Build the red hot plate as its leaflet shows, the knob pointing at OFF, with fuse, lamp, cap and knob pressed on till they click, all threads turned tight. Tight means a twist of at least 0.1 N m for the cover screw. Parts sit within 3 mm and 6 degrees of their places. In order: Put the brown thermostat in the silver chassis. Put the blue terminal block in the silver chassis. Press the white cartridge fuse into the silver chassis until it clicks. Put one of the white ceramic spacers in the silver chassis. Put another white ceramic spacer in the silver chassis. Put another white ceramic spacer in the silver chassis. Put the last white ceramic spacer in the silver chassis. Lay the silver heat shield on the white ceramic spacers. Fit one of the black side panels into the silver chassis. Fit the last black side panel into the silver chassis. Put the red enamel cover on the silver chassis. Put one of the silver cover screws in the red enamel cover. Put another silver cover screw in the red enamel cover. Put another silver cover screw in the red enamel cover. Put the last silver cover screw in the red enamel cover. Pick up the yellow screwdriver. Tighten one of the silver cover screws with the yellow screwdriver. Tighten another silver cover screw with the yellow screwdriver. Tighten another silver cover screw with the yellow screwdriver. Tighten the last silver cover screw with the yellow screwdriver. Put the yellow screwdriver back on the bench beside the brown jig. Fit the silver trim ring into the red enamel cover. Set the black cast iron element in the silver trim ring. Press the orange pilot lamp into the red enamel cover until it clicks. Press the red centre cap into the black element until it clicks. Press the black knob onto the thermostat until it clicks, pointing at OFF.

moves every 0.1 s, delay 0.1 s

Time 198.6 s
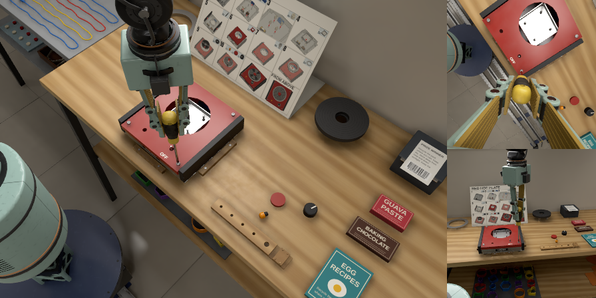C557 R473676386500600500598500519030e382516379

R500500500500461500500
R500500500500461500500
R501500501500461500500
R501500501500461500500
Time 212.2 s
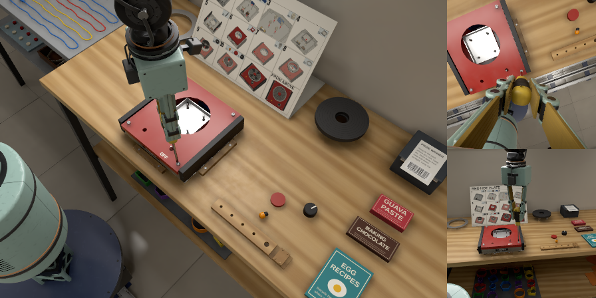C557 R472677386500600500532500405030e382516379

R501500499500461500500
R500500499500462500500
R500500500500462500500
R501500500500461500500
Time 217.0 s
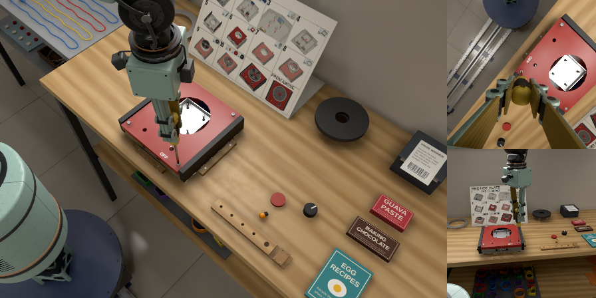C557 R473679386500600500526500597030e385517380

R499500500499539500500
R499500500499540500500
R499500499499540500500
R499500499500539501500
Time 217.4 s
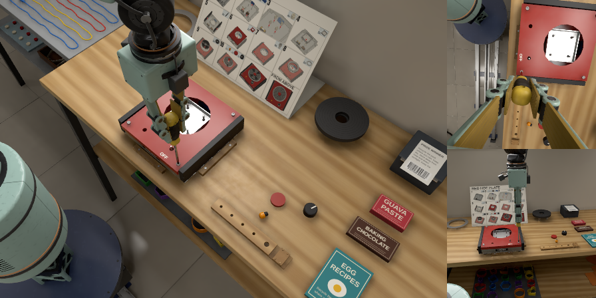C557 R473679386500600500576500565030e384516380

R499500499500539501500
R499500500499539501500
R499500500499539501500
R499500500499539501500
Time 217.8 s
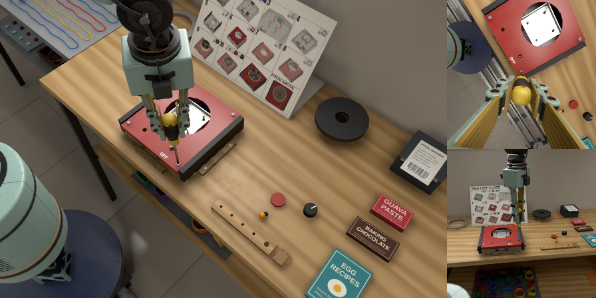C557 R473679386500600500599500517030e384516379

R499500500500539501500
R499500500500540501500
R499500500500540500500
R499500500500539500500
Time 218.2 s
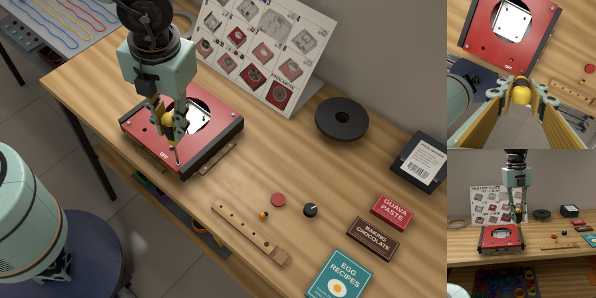C557 R472679386500600500587500451030e384516380

R500500500500539501500
R500500501500539501500
R500500501499534501500
R499500500499519500500
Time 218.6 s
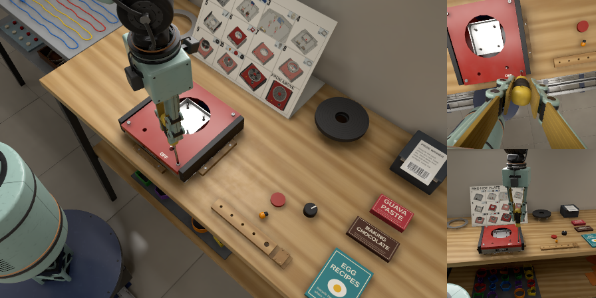C557 R472679386500600500543500410030e384516380

hold
hold
R500500500
R500499500
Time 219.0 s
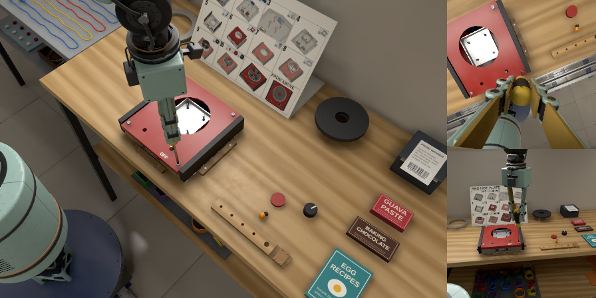C557 R472679386500600500528500404030e384516380

R500497500
R500495500500495500500
R500497500500480500500
R500499499500467500500
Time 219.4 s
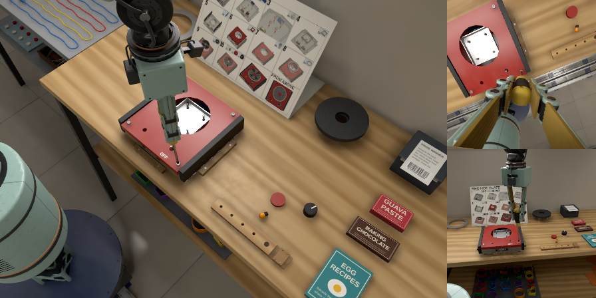C557 R472678386500600500531500405030e383516380

R501500499500462500500
R501499500500462500500
R501500500500462500500
R500500500500461500500
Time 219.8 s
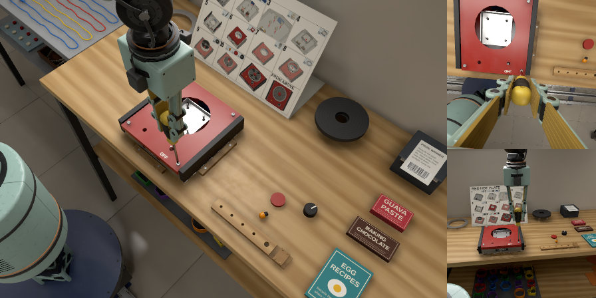C557 R472678386500600500576500435030e383516380

R500500500500461500500
R500500500500461500500
R501500500500461500500
R501500500500461500500
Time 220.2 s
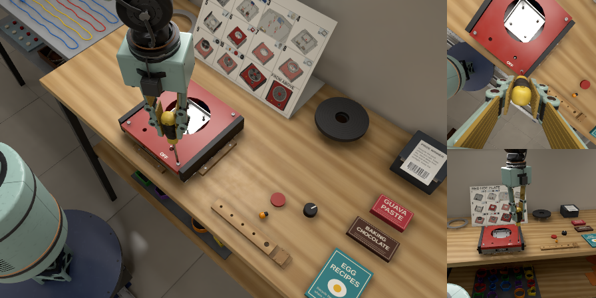C557 R472678386500600500599500489030e383516380

R501499500500461500500
R501499500500461500500
R500500500500460500500
R500500500500460500500
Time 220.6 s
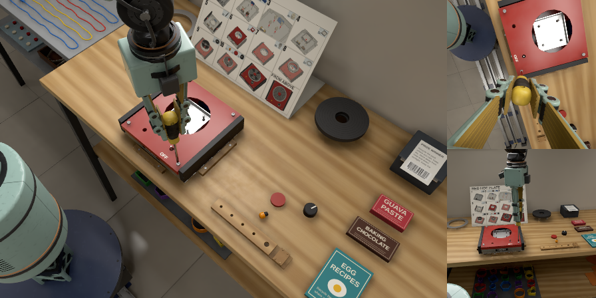C557 R473678386500600500588500547030e383516380

R500500500500461500500
R501500500500461500500
R501500501500461500500
R500500501500461500500
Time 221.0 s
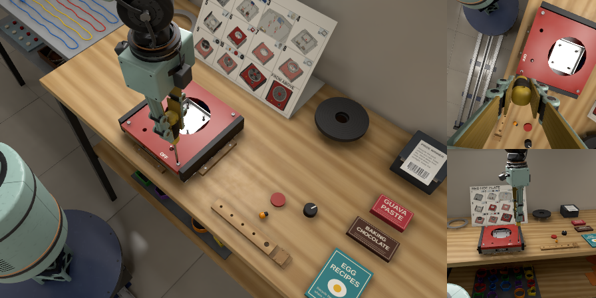C557 R473678386500600500545500589030e384516379

R499500501500461500500
R500500500500461500500
R500499500500461500500
R500502500500471500500
